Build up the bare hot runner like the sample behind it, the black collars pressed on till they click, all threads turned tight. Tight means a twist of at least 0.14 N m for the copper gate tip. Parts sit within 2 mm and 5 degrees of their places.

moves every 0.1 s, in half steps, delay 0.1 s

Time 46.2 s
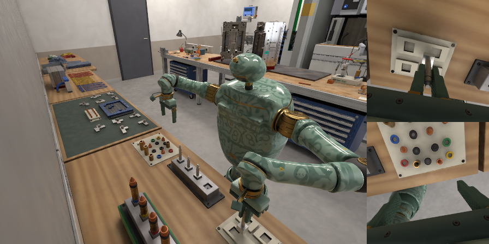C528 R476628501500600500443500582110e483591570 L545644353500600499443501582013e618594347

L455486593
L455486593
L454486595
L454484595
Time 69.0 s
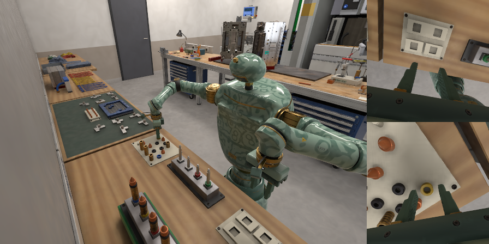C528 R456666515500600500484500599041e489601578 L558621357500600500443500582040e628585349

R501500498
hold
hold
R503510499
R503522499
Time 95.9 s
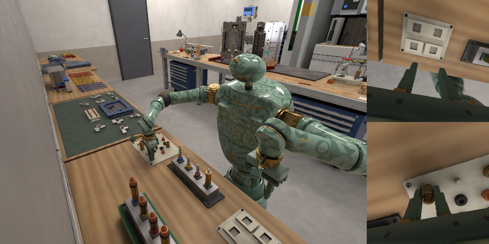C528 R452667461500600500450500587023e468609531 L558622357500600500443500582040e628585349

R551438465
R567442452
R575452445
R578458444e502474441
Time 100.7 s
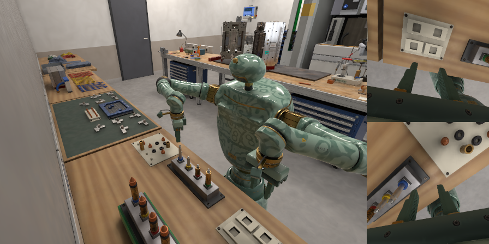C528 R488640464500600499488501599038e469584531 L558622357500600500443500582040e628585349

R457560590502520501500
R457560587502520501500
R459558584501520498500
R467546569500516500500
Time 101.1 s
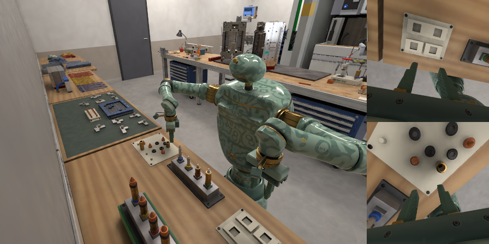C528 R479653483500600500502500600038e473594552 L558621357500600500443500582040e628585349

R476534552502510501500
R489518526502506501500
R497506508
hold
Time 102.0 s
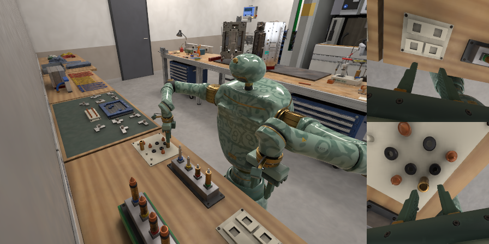C528 R475659492500600500513500599038e478598563 L558621357500600500443500582040e628585349

R493500493500530500500
R495500494500528500500
R496498495500520500500
R497498498500510500500
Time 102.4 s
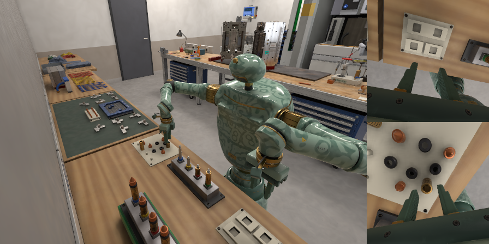C528 R473660490500600500532500595038e477598562 L558621357500600500443500582040e628585349

hold
hold
hold
R502514501
R502530501
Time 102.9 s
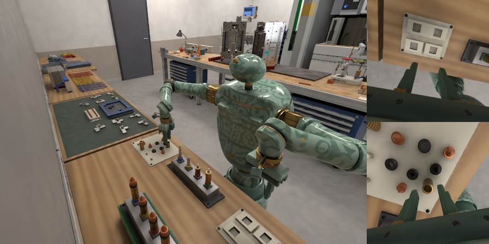C528 R473659490500600500534500594038e477598561 L558621357500600500443500582040e628585349

R502538501
R501536498
R500524500
R500510500
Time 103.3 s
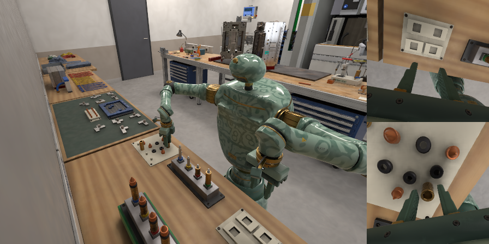C528 R473667490500600500534499594038e476601561 L558621357500600500443500582040e628585349

hold
hold
R502498501499502502462
hold
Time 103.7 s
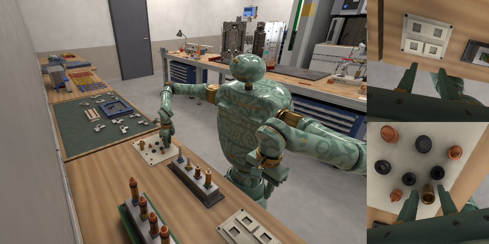C528 R473668490500600500534500594038e476601561 L558621357500600500443500582040e628585349

R500500500500500500500
R500500500
hold
hold
R507484486
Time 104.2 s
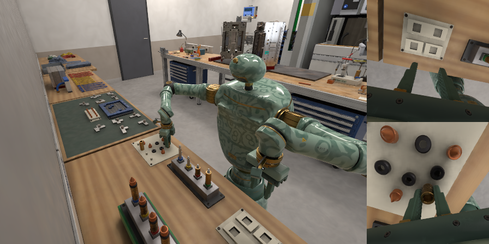C528 R473668490500600500535500594023e476601561 L558621357500600500443500582040e628585349

R516466470500498500500
R525444449500494500500
R534430436500494500500
R537424429500494500500
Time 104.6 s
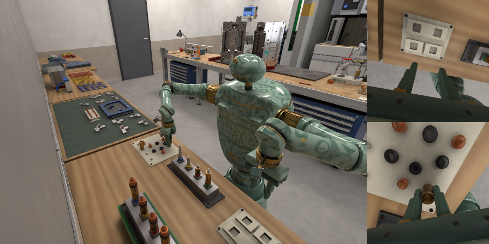C528 R476662484500600500533500594023e474598555 L558621357500600500443500582040e628585349

R537424429500494500500
R537424429500494500500
R537424429498494499500
R537426429498494499500
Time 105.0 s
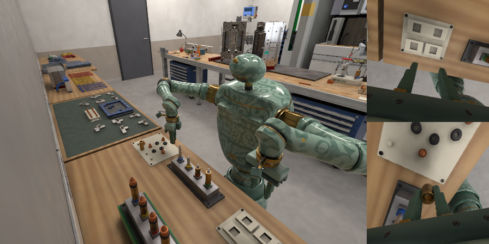C528 R484645468499600500529500596023e469588538 L558621357500600500443500582040e628585349

R538430424500494500500
R543448418500494500500
R546472410500492500500
R548500407498490499500e515502401
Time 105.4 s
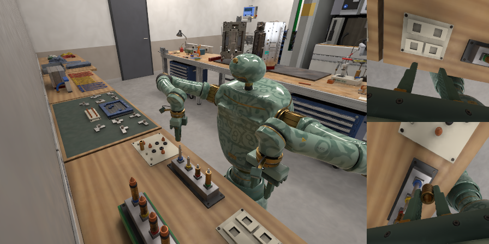C528 R492631451500600501524500597023e471576520 L558621357500600500443500582040e628585349

R546522410498490499500e516522404
R536528427
R525522449497498501500
R513512475497498501500
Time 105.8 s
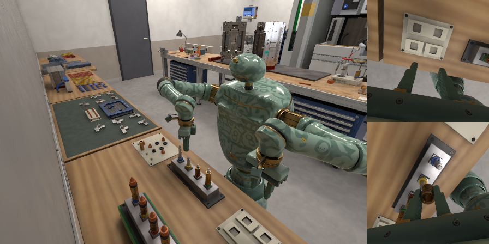C528 R501634432500600501518499598023e475577499 L558621357500600500443500582040e628585349

hold
hold
R501500503
hold
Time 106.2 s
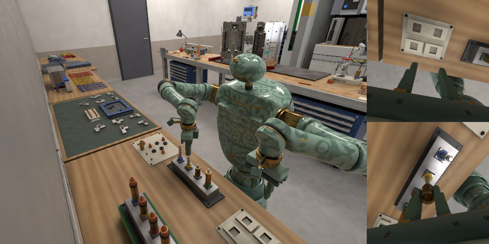C528 R502635429500600500518500598023e476578496 L558621357500600500443500582040e628585349

hold
R500516500
R500536500
R500548500
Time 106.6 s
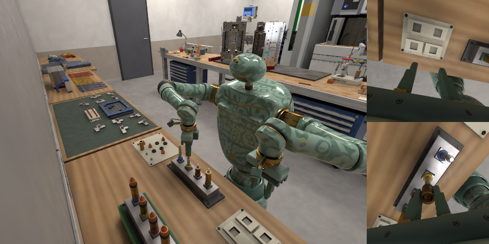C528 R502638429500600500518500598023e476579496 L558621357500600500443500582040e628585349

R502550501
R502548501
R500542500
R500528500
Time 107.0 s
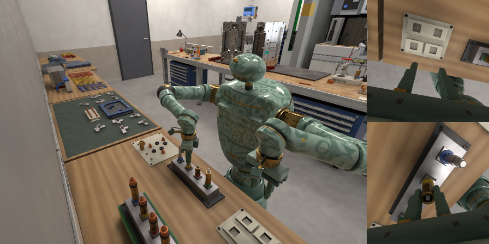C528 R502649429500600500518500598023e474586495 L558621357500600500443500582040e628585349

R502512501500500500511
hold
hold
R499500502
hold
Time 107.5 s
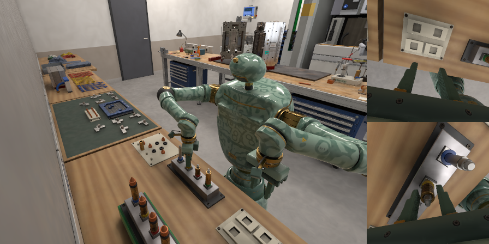C528 R502651429500600500518500598034e474588494 L558621357500600500443500582040e628585349

hold
hold
R502476501
R501450503500500500504e502476504
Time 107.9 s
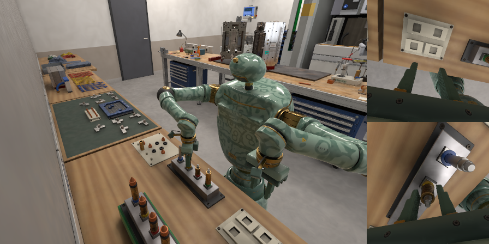C528 R502651429500600500518500598034e474589494 L558621357500600500443500582040e628585349

R493424507500498500500
R481414516500496500500
R457432538500492500500
R431464557500486500500
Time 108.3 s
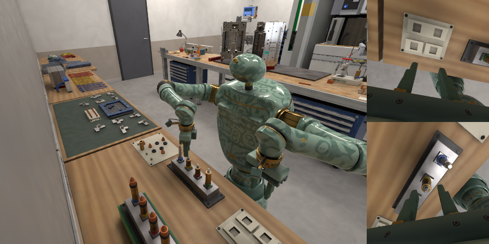C528 R499635431500600500515500599038e474580498 L558621357500600500443500582040e628585349

R417494567500484500500
R416514568500484500500e476536581
R418524569502486501500
R419528568502486501500
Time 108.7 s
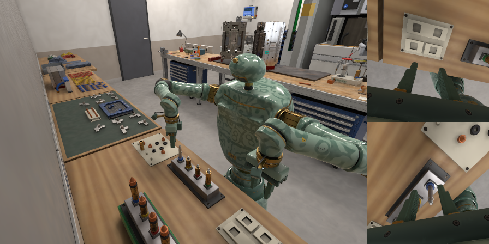C528 R482635446501600499504501600038e470582515 L558621357500600500443500582040e628585349

R420530566502486501500
R417532567502486501500
R417532567500486500500
R420532566500486500500
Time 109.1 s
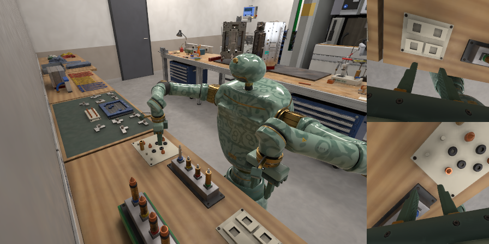C528 R464642460501600500493500600038e468590530 L558621357500600500443500582040e628585349

R419532568501486503500
R419530568501486503500
R420530566500486500500
R422528563500486500500
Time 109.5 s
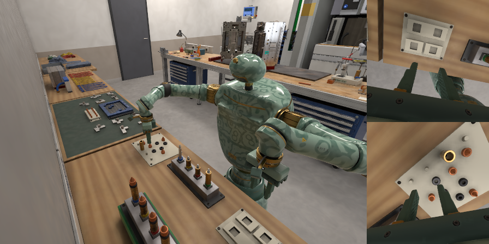C528 R447649475501600500483500598038e469597542 L558621357500600500443500582040e628585349

R437524552501488503500
R456516535501492503500
R477508518
hold
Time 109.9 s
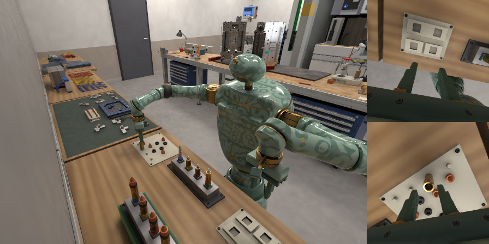C528 R435653485500600500475500597038e471601548 L558621357500600500443500582040e628585349

hold
hold
R500498500500498500500
hold
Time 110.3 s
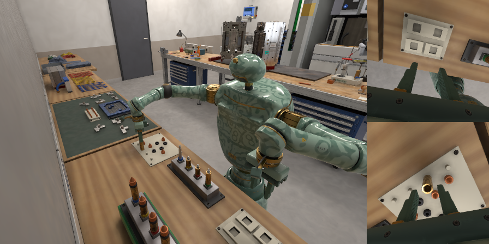C528 R435654486500600500475500597038e471601548 L558621357500600500443500582040e628585349

R500508500
R503524499
R503534499
R501536498
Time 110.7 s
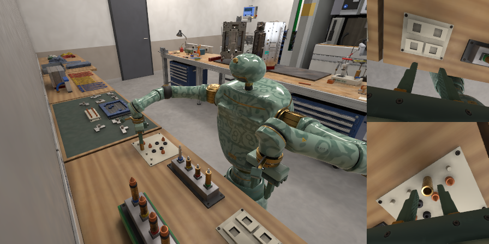C528 R435657485500600500474500597038e471602548 L558621357500600500443500582040e628585349

R500528500
R500516500
R502506501
hold
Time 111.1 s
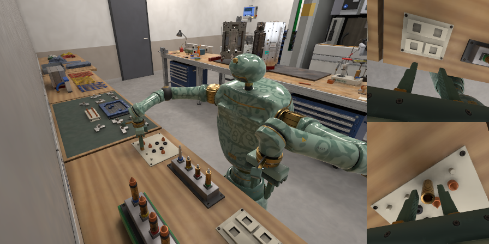C528 R435662485500600500474500597038e471605547 L558621357500600500443500582040e628585349

hold
R500498500500500500462
hold
hold
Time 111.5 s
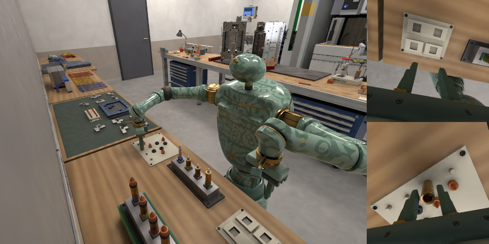C528 R435662485500600500474500597024e471605547 L558621357500600500443500582040e628585349

hold
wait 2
R502476501
R507452497
R532436478
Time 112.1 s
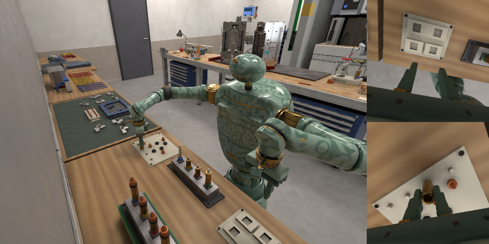C528 R435659485500600500474500597023e471605547 L558621357500600500443500582040e628585349

R560432459
R575440448
R583448443
R587452441
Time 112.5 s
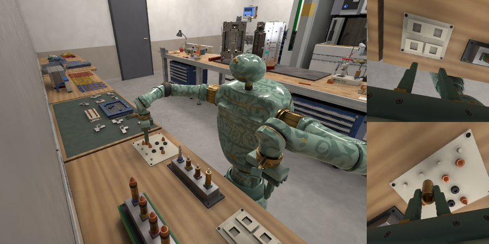C528 R447646476500600500474500597023e470598545 L558621357500600500443500582040e628585349

R587452441
R588454440
R588454440e497466442
R585452440
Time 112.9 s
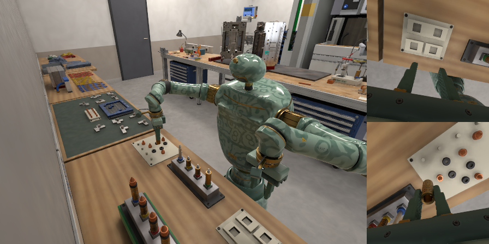C528 R465636463500600500474500597023e469590536 L558621357500600500443500582040e628585349

R585452440
R587456441
R584460442
R570470451
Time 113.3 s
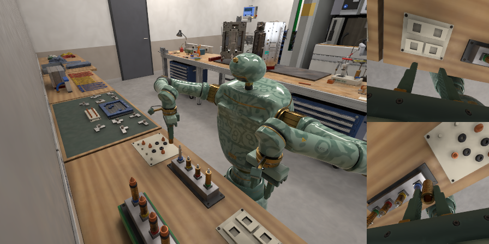C528 R483627450500600500474500597023e470581522 L558622357500600500443500582040e628585349

R550482467
R526490484
R508496496
hold
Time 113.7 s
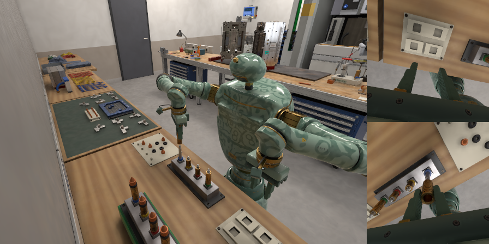C528 R492623443500600500475500597023e472575512 L558621357500600500443500582040e628585349

hold
R500514500e496516495
R500530500e492528497
R500540500
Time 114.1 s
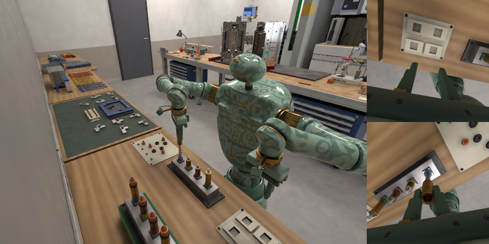C528 R492626443500600500474500597023e472576512 L558622357500600500443500582040e628585349

R500544500
R502558501
R502566501
R500558500
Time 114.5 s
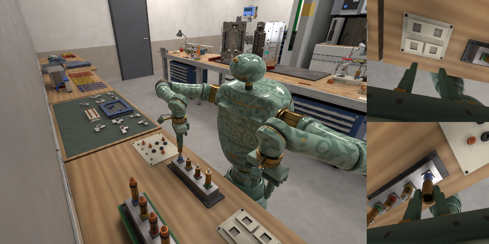C528 R492637443500600500474500597023e470583512 L558621357500600500443500582040e628585349

R500542500
R502524501
R502510501500500500511
hold
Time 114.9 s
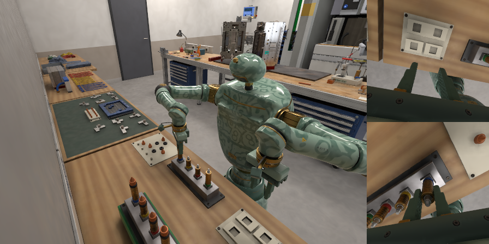C528 R492645443500600500474500597023e469590511 L558621357500600500443500582040e628585349

hold
hold
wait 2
R502478501e501494498
R499454502500500500506
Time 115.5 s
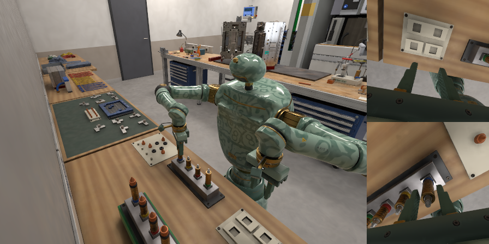C528 R492645443500600500474500597034e469590511 L558621357500600500443500582040e628585349

R494428505
R488420514500498500500
R467464533500494500500
R443522551500492500500
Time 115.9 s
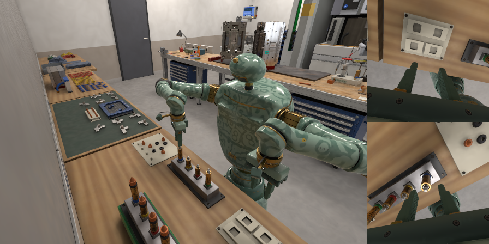C528 R490631445500600500473500596040e470582513 L558621357500600500443500582040e628585349

R432554560500492500500
R435560559500492500500e491560569
R438562557502492501500
R436564558501492503500
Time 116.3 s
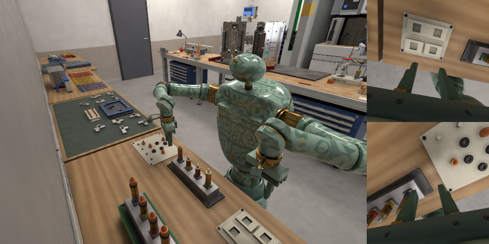C528 R476642458501600500467501594040e468591527 L558621357500600500443500582040e628585349

R436564558499492502500
R436564558500494500500
R436562558502494501500
R441560554499492502500
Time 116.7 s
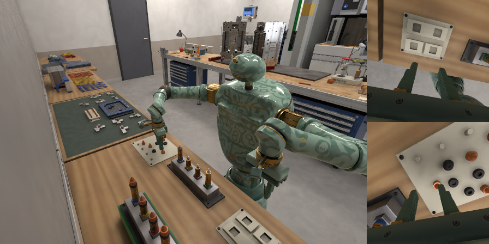C528 R462656470501600500462500593040e469602541 L558621357500600500443500582040e628585349

R452548545499494502500
R466534532502496501500
R481516516
hold
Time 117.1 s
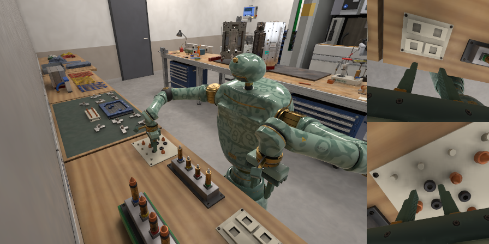C528 R453666479500600500458500591040e472607548 L558621357500600500443500582040e628585349

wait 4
R503498499
hold
hold
hold
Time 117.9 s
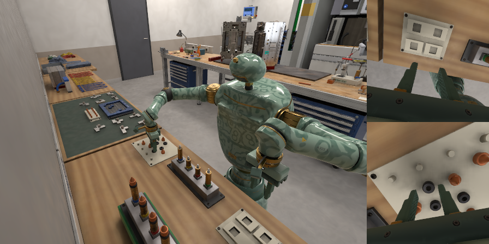C528 R453666479500600500458500591040e472608548 L558621357500600500443500582040e628585349

R500506500
R499512502
R499516502
R499514502
R502510501
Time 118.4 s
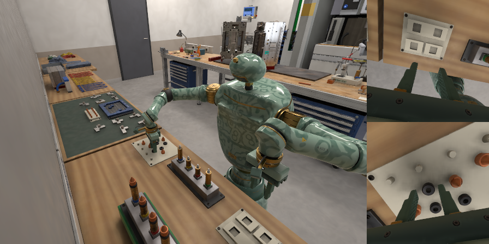C528 R453668479500600500458500591040e472609548 L558621357500600500443500582040e628585349

R502506501
hold
hold
R500500500497500501460
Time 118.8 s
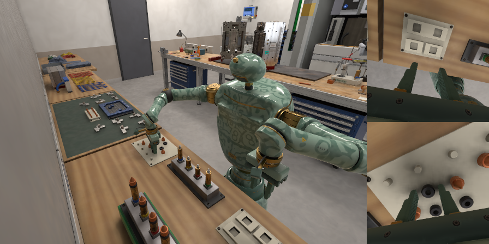C528 R453670479500600500458500591040e472609548 L558621357500600500443500582040e628585349

hold
R502500501500500500500
hold
hold
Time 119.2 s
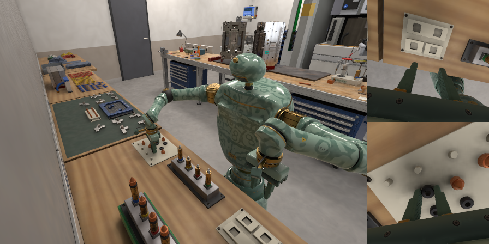C528 R453670479500600499458500591025e472610549 L558621357500600500443500582040e628585349

hold
R511486488
R525470474
R541450455
